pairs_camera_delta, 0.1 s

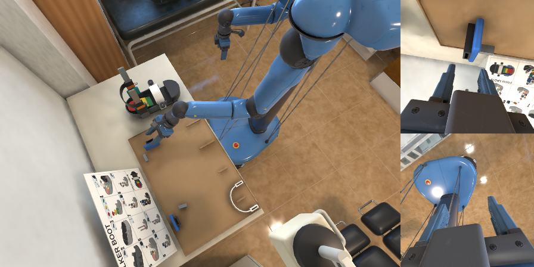R 117 -445 1241, 1 34 94, -18 -92 34, 72. L -230 21 1073, -66 54 53, 44 84 -30, 43. Base. Camera 1121, -1 -34 -94

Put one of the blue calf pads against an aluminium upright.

R: position x=+0 y=+0 z=+0 rotation rx=+0.1 ry=+0.1 rz=-0.1 | L: position x=+1 y=+8 z=+25 rotation rx=+0.0 ry=-0.2 rz=-0.8 | base forward=+0 left=+0 turn_left=+0.0
